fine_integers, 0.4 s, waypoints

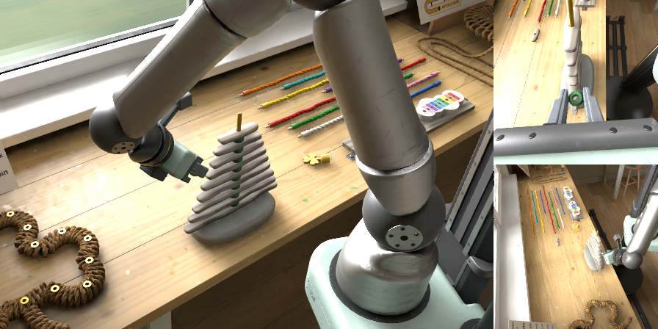R 298 -249 970, -58 -36 -74, -53 85 0, 22. Base. Camera 449 481 1617, -24 -72 -65, -96 26 7
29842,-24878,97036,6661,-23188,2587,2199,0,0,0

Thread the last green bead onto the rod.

25137,-28149,104677,5379,-23393,2104,0,-17,-13,0
